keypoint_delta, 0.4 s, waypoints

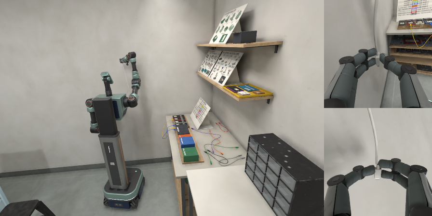R -504 172 2163, -66 34 67, -75 -26 -61, 5, tips 0 -13 129, 12 9 131, -12 11 131. L -590 766 2108, 89 28 37, 32 21 -92, 2, tips 0 10 146, 12 -10 147, -12 -9 147. Base. Camera 1800, -3 35 93, 100 8 0

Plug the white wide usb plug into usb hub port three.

R578567524484504482494500490t500511493i500491494m500489494 L500506503500494502506490492t500480489i500515493m500516493 B500500500
